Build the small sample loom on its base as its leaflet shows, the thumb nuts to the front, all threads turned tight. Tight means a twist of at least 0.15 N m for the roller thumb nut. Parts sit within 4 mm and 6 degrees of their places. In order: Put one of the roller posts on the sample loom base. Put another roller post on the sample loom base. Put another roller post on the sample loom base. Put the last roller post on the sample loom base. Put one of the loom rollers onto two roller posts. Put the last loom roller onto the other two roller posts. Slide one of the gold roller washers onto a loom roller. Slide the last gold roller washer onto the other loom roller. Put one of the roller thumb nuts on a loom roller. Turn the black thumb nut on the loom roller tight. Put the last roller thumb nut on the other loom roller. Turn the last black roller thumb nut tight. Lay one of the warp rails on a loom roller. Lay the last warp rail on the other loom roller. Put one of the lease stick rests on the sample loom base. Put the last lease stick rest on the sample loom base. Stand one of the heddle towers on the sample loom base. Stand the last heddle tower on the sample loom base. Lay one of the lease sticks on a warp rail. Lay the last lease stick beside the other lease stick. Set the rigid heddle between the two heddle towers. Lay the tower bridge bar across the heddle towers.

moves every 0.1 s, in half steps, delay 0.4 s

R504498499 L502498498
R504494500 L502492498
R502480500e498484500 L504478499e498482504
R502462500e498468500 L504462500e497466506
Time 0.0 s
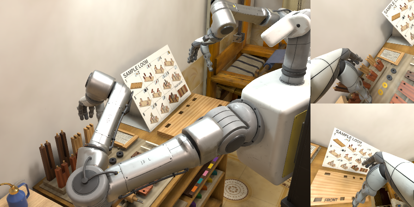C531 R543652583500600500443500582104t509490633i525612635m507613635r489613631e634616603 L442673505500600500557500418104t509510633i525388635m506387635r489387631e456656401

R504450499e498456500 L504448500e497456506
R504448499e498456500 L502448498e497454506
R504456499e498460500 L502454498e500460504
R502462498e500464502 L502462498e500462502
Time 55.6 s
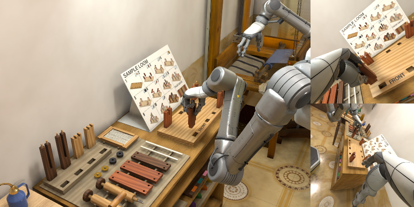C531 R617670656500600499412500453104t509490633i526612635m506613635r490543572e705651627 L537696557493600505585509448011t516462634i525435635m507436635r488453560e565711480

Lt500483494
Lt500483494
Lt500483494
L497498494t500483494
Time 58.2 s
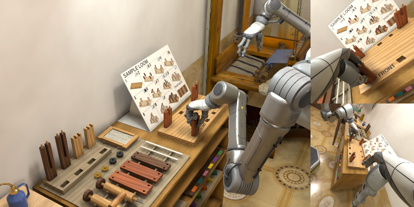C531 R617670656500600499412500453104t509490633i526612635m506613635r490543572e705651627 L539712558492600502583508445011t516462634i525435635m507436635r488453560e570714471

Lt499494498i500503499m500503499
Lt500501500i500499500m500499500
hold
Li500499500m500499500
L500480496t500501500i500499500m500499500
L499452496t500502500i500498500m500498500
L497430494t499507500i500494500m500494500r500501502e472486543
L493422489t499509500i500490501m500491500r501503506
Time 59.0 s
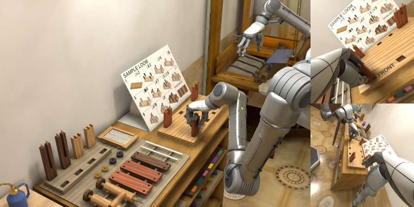C531 R617670656500600499412500453104t509490633i526612635m506613635r490543572e705651627 L539712558492600502583508445015t516464635i526434635m507434636r488453560e570714470

L478430469500508500500t498510500i500488501m500490500r501503507
L457444444498518500500i500492501r501502507
L443466426498526498500i500497500r500501505
L437486422500534498500i500501500r500500504
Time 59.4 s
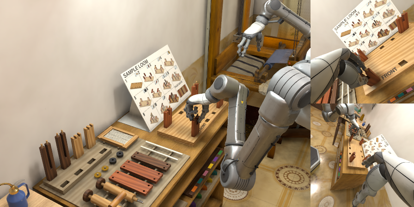C531 R617670656500600499412500453104t509490633i526612635m506613635r490543572e705651627 L538702557492600503583509445022t515468635i526430635m507430636r488454561e567712475

L435496423500538500500
L435498423500538500500r500500501e479486409
L435498423500538500500e484484415
L435498425500538500500e482478415
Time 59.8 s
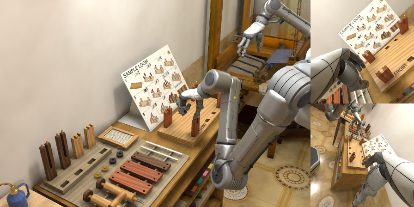C531 R617670656500600499412500453104t509490633i526612635m506613635r490543572e705651627 L527692543493600504571507430039t514476635i526421636m507422636r489457570e558709467

L435500425500538500500e476470416
L437500424500538498500e476466420
L437498424500536498500e474462430
L437498426500536498500e473458438
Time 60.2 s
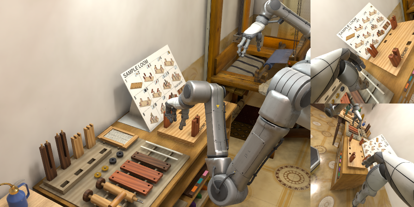C531 R617670656500600499412500453104t509490633i526612635m506613635r490543572e705651627 L513692528495600505549507413039t514477635i526422636m507422636r489456571e553705448

L436500428500538500500e470458448
L437498426500538500500e467456456
L437498426500538498500e462454465
L437498426500538498500
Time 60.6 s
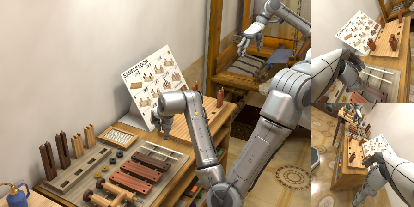C531 R617670656500600499412500453104t509490633i526612635m506613635r490543572e705651627 L500692512497600506523506403039t514477635i526422636m507422636r489456571e548697432

L437500426498538500500e455432458
L437502426498538500500e453424460
L437512426498538500500e454420464
L436528428500538500500e454428480
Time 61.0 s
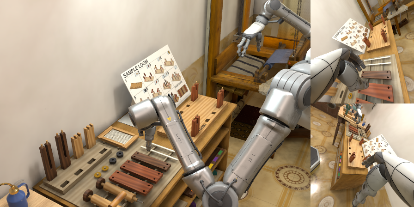C531 R617670656500600499412500453104t509490633i526612635m506613635r490543572e705651627 L486692497500600507494507400039t514477635i526422636m507422636r489456571e541687423

L442548432498536500500e459434489
L447564437498532500500e463452507
L458564448498524502500e469476520
L470556464500518502500e477486521
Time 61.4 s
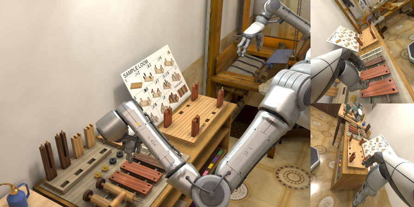C531 R617670656500600500412500453104t509490633i526612635m506613635r490543572e705651627 L472696481502600506466507406039t514477635i526422636m507422636r489456571e531671416

L486534480498510502500e484488512
L497510494
hold
L504496500500500502500
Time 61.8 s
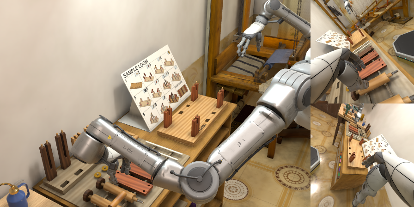C531 R617670656500600500412500453104t509490633i526612635m506613635r490543572e705651627 L462709470504600506449507414039t514477635i526422636m507422636r489457571e525664418

hold
L504512500500500502500
L506528501500500504500
L506540501500500504500
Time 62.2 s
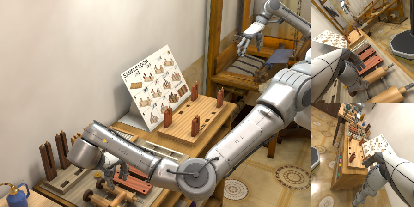C531 R617670656500600500412500453104t509490633i526612635m506613635r490543572e705651627 L462711469504600505448506415039t514477635i526422636m507422636r489457571e524664418

L506542501
L504536500
L502526500
L502514500
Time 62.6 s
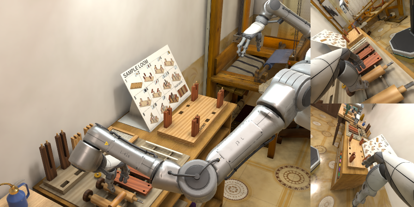C531 R617670656500600500412500453104t509490633i526612635m506613635r490543572e705651627 L462716469502600505447505415039t514477635i526422636m507422636r489457571e526666418

hold
hold
hold
hold
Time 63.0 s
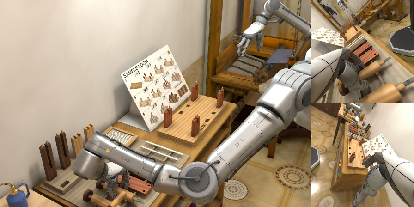C531 R617670656500600500412500453104t509490633i526612635m506613635r490543572e705651627 L462722469502600505447505415039t514477635i526422636m507422636r489457571e526668420

L504496500
hold
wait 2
Lt501496500i500504500m500503500
Lt501494500i500506500m500506500
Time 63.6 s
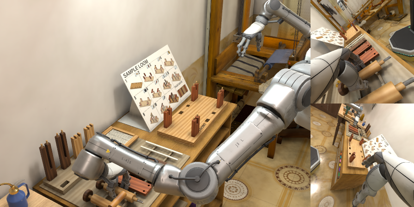C531 R617670656500600500412500453104t509490633i526612635m506613635r490543572e705651627 L462723470502600504447505415039t514477635i526422636m507422636r489457571e526669420

Lt501494500i500507500
L502498498t501494500i500507500m500506500
Lt500498499i500502499m500501499
Lt501492498i499504499m499504499r500500499
Lt501485496i499507498m499506497r500500497
Lt502481495i499509498m499508497
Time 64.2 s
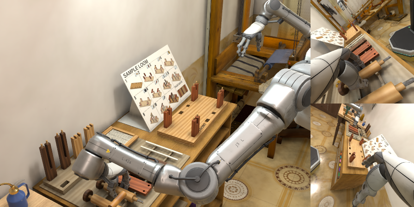C531 R617670656500600500412500453104t509490633i526612635m506613635r490543572e705651627 L462723470502600505447505415030t515472635i526427636m507427636r489457571e526669420

Lt501482495i499509497m500508497r500500497
L502494500t501482495i499510497m500509497r500500497
L502478500t501483495r500500497
L504458502500500498500t501483495r500500497
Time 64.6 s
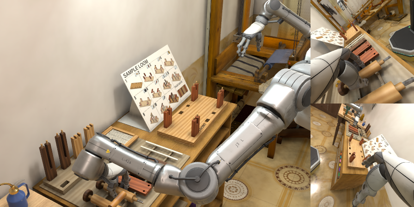C531 R617670656500600500412500453104t509490633i526612635m506613635r490543572e705651627 L462723469502600505447505415027t515471634i526428636m507428635r489456569e526669420

L507434505t501483495r500499497
L509412509t501483495r500499497
L512396514t501483495r500499497
L515392522t501482495e487440474
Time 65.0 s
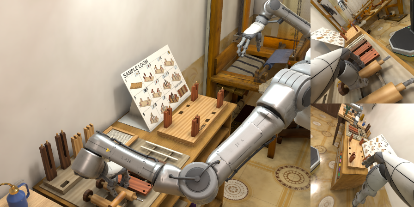C531 R617670656500600500412500453104t509490633i526612635m506613635r490543572e705651627 L462719470502600504447505415026t515470634i526428635m507428635r489456565e526667419

L527404542t501482495r500499498e487442478
L541424561t501483495
L553454579t501483495r500498499
L559478590t501483495
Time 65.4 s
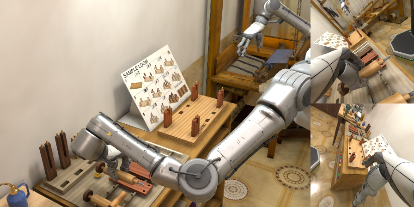C531 R617670656500600499412500453104t509490633i526612635m506613635r490543572e705651627 L464699473502600504447505415026t515470634i526428635m507428635r489455562e524659414

L563492596t501483495
L565496597t501483495
L564498599t501483495
L564498599t501483495
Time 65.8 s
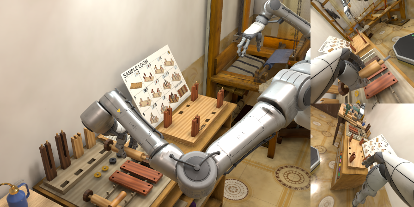C531 R617670656500600499412500453104t509490633i526612635m506613635r490543572e705651627 L474688488502600504447504415026t515471634i526428635m507428635r489453560e523656414

L564498599t501483495
L565498597t501483495
L563498596t501483495
L563498596t501483495
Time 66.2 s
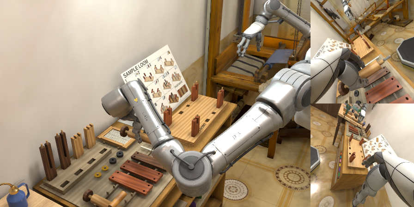C531 R617670656500600500412500453104t509490633i526612635m506613635r490543572e705651627 L487688509503600503447504415026t515471634i526428635m507428635r489453560e521660421

L564498599t501483495
L564496599t501483495
L564496599t501483496
L563496596t501483496
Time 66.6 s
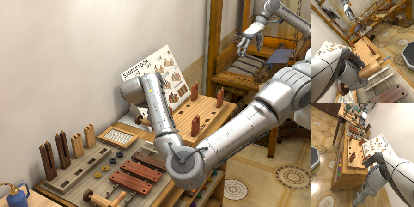C531 R617670656500600500412500453104t509490633i526612635m506613635r490543572e705651627 L500689529503600503447504415026t515471634i526428635m507428635r489453560e517664432

L563498596t501483495e498530595
L564498599t501482495
L564498599t501482495
L562496598t501482495
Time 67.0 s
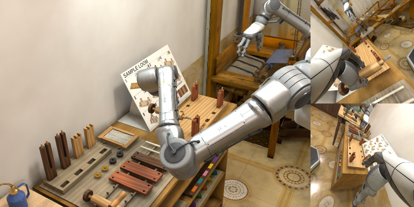C531 R617670656500600500412500453104t509490633i526612635m506613635r490543572e705651627 L513688550503600503447504415026t515471634i526429635m507428635r489453560e514668448

L563496596t501482495
L565498597t501482495
L565498597t501482495
L562498598t501482495e529510604
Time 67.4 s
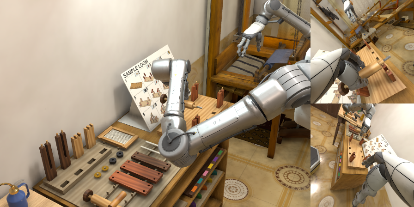C531 R617670656500600500412500453104t509490633i526612635m506613635r490543572e705651627 L524688568503600503447505415026t515471634i526429635m507428635r489453560e514672464

L562498598t500482495
L564498599t500482495
L565496597t500482495
L565496597t500482495
